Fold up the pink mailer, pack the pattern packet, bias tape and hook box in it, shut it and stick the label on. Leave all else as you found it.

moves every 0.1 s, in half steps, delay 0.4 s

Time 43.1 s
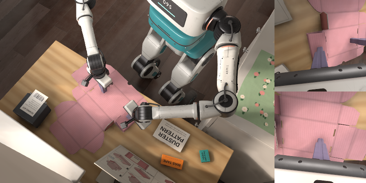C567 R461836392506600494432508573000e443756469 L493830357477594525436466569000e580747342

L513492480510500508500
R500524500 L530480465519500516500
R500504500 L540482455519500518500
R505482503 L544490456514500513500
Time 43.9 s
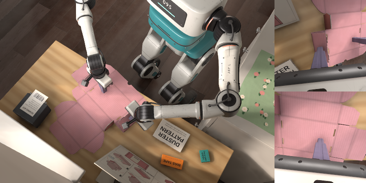C567 R461835392506600494432508573000e443756469 L497826352477595524436467569000e585745342

R519530516 L540520545475500475500
R507542504 L525522541478500479500
R500530500 L510516524486500487500
L501508506
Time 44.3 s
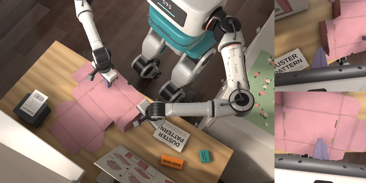C567 R468832399506600494432509572000e440754473 L511826354485598516433478571000e594742341

hold
R500528500
hold
hold
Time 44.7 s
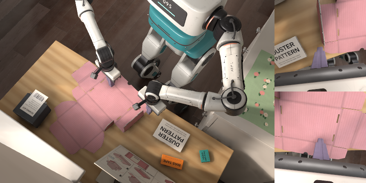C567 R471835401506600493432509572000e440756474 L517829363499600500432500573000e586740341

R500504500
R495482497 L497498495
R476476479 L485480475505500503500
R457484461 L472460454508500508500
R457500461 L466452439511500512500
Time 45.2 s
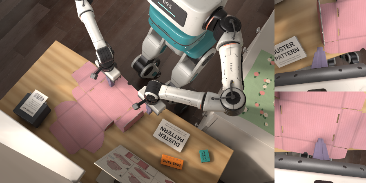C567 R471836401506600494432509573000e440756474 L517830363500600500432500573000e586740341

R467510469 L463452435513500511500
R483528484 L464452439511500510500
R495542495 L468464448508500508500
R500530498 L482512470505500505500e490506501
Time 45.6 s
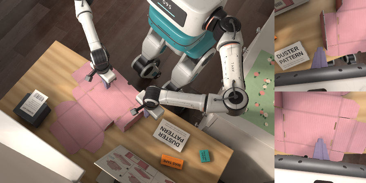C567 R464832395506600494432509573000e441754472 L513824355496600504432494573000e588739341

R500528500 L493568489e490520501
L494598500495500497500
R500528500 L491598504490500492500
L486566512484500486500
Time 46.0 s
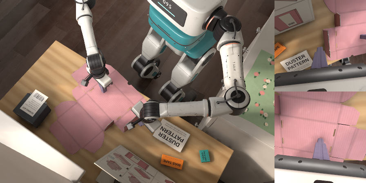C567 R461836392506600494432509573000e443756469 L506815343488599512433483572000e588738341

L483530515481500482500
L485508512487500489500
L488502509
L493502506
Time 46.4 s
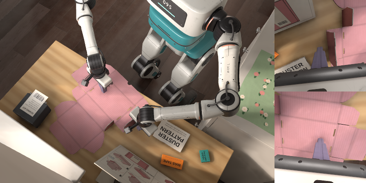C567 R461836392506600494432509573000e443756469 L505834344493599508432489573000e582744342

hold
L496492501508500506500
L495484503518500514500
L491482506524500521500
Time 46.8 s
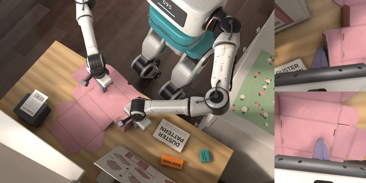C567 R461836392506600494432508573000e443756469 L502836347500600500432500573000e573744343

L486484510527500524500
L479486516524500523500
L475488523521500519500
L468494529516500514500
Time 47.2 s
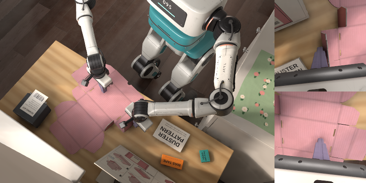C567 R461836392506600494432508573000e443756469 L502833348492599508432489573000e577744343

L465502534510500508500
L458506539
L471508526500500500500
L484504517493500496500e469486502
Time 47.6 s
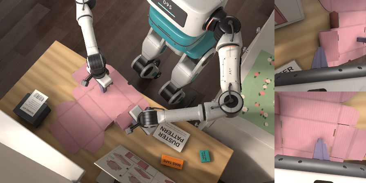C567 R461836392506600494432508573000e443756469 L499830350477594524435467569000e586747342

L490502509486500487500
L493500504483500484500
L494500501483500484500
L496502499489500490500
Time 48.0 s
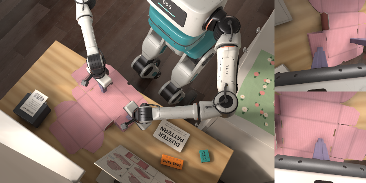C567 R461836392506600494432508573000e443756469 L492830357476593526436464568000e582749342

L500502494
L513490480510500508500
R500524500 L528478464521500517500
R500504500 L540482453519500518500
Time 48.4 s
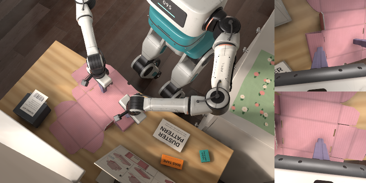C567 R461836392506600494432508573000e443756469 L491829359486598514433480572000e573744343

R505482503 L547492457513500511500
R523476519 L559496487497500497500
R540484537 L571500521483500484500
R541500541 L568506540476500477500
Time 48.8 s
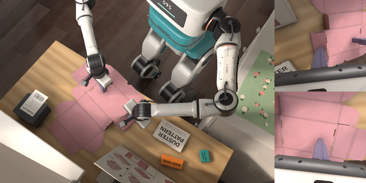C567 R461836392506600494432508573000e443756469 L496826353479595523435469569000e581744342

R533510531 L557514545475500475500
R519530516 L540520543476500477500e465484499
R505544505 L523522542478500479500e446488499
R500532500 L511514526486500487500e459494502
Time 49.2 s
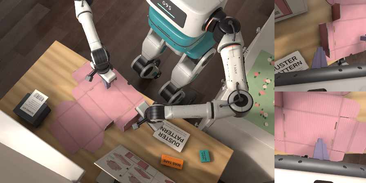C567 R467832398506600494432509572000e440755472 L509826353483597518434475571000e593744341

hold
hold
hold
hold
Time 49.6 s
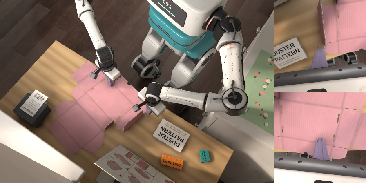C567 R470835401506600493432509572000e440756474 L517829363499600500432499573000e588740341

R500504500 L491500471505500503500
R495482497 L481498443508500506500
R476476479 L467502436508500506500
R457484461 L453506444
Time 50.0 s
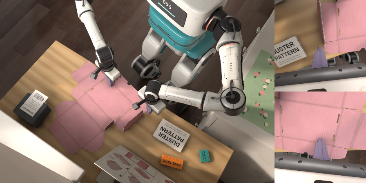C567 R470836401506600494432509573000e440756474 L517830363500600500432500573000e586740341

R455500462 L448510449500500502500
R466510472 L454510456500500502500
R483528484 L472520478498500500500
R494542493 L485528498496500499500
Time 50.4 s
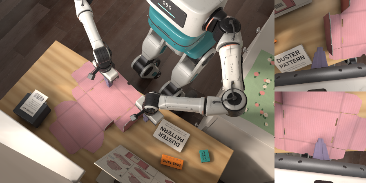C567 R467832398506600494432509573000e440755473 L512830351496600505432494573000e587741341

R500530500 L491526506493500496500
R500528500 L491518506492500492500
L489510507
L488504509500500500500
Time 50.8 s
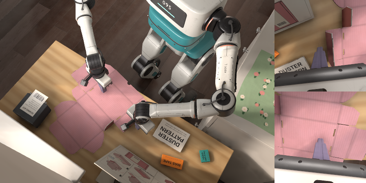C567 R461835393507600494432509573000e442756469 L504833345496600505432494573000e579744342

L490500509511500510500
L490498509521500519500
L491496506527500524500
L490492509527500526500e548514494
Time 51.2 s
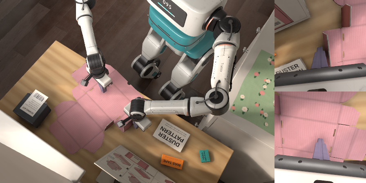C567 R461836393506600494432509573000e443756469 L502836347500600500432500573000e573745343

L487490514527500524500e538510496
L482486517524500521500e529512499
L477484522516500514500
L474486527
